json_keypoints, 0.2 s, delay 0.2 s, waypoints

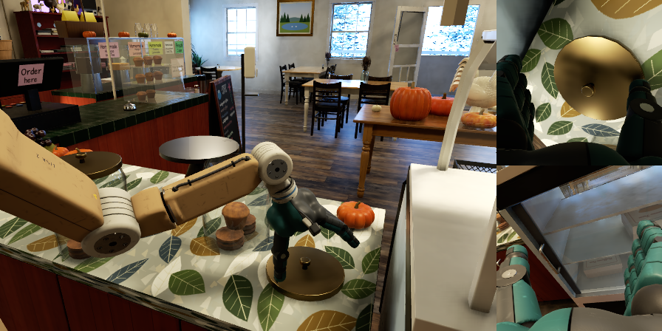R 584 -345 112, 60 78 -17, 71 -62 -34, 156, tips 0 -96 181, 43 93 184, 14 93 184, -14 93 184, -43 93 184. L 644 383 91, 42 1 -91, -91 0 -42, 156, tips 0 94 182, 43 -92 184, 14 -92 184, -14 -92 184, -43 -92 184. Camera 253 -210 569, 34 87 -35, 93 -36 0
{"right": {"points": [511.8, -438.7, 131.8, 521.6, -290.5, 142.3, 646.4, -399.3, 81.6], "thumb": [0.0, -95.8, 180.6], "index": [42.7, 92.9, 183.7], "middle": [14.2, 92.9, 183.7], "ring": [-14.2, 92.9, 183.7], "little": [-42.7, 92.9, 183.7]}, "left": {"points": [593.6, 382.3, 200.1, 564.4, 383.2, 54.0, 724.3, 382.9, 128.7], "thumb": [0.0, 93.8, 181.8], "index": [42.7, -92.2, 183.9], "middle": [14.2, -92.2, 183.9], "ring": [-14.2, -92.2, 183.9], "little": [-42.7, -92.2, 183.9]}}

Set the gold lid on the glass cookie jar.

{"right": {"points": [512.0, -438.2, 131.7, 521.8, -290.0, 142.1, 646.7, -398.9, 81.7]}, "left": {"points": [603.3, 395.6, 206.7, 573.8, 384.0, 67.1, 718.2, 405.6, 121.9], "thumb": [0.0, 82.7, 179.8], "index": [42.7, -77.0, 183.1], "middle": [14.2, -77.0, 183.1], "ring": [-14.2, -77.0, 183.1], "little": [-42.7, -77.0, 183.1]}}
